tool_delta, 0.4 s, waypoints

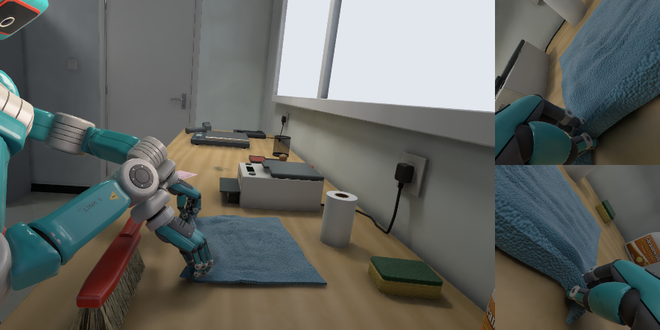R -65 277 437, 7 100 0, 100 -7 -1, 0, tips 12 38 80, 10 48 82, 3 45 82, -8 40 79, -19 44 72. L -100 275 631, 7 100 3, -91 7 -40, 0, tips 10 -23 83, 14 -34 83, 2 -33 83, -9 -28 80, -18 -30 72. Camera 287, 2 22 97, 100 -9 0

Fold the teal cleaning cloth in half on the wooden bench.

R524519473501500500500t508533465i503477491m501488495r500503501l500500500 L484487473499500500499t508458462i497525482m502514491r502505497l500500500
